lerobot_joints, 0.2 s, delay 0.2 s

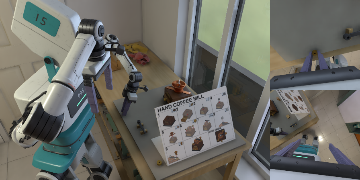R joints 133 23 -74 93 -45 115 -94, 294 -83 484, 0 0 -100, 0 -100 0, 128. L joints 84 90 -112 131 91 -75 69, 205 325 34, -29 -18 -94, 52 -85 0, 23. Torso joints 376. Base. Camera 615 -675 1001, -25 76 -60, 96 28 -4
{"right_j1.pos": 132.5, "right_j2.pos": 23.5, "right_j3.pos": -74.2, "right_j4.pos": 93.1, "right_j5.pos": -44.6, "right_j6.pos": 115.1, "right_j7.pos": -93.9, "right_grip.pos": 100, "left_j1.pos": 84.2, "left_j2.pos": 90.0, "left_j3.pos": -112.3, "left_j4.pos": 130.5, "left_j5.pos": 90.9, "left_j6.pos": -75.0, "left_j7.pos": 69.3, "left_grip.pos": 18, "t1.pos": 376.2, "forward.pos": 0.0, "left.pos": 0.0, "turn_left.pos": 0.0}

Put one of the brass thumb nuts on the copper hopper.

{"right_j1.pos": 132.5, "right_j2.pos": 23.4, "right_j3.pos": -74.3, "right_j4.pos": 93.0, "right_j5.pos": -44.7, "right_j6.pos": 115.1, "right_j7.pos": -93.9, "right_grip.pos": 100, "left_j1.pos": 88.4, "left_j2.pos": 95.4, "left_j3.pos": -105.6, "left_j4.pos": 128.6, "left_j5.pos": 99.0, "left_j6.pos": -81.5, "left_j7.pos": 73.4, "left_grip.pos": 13, "t1.pos": 376.2, "forward.pos": 0.0, "left.pos": 0.0, "turn_left.pos": 0.0}
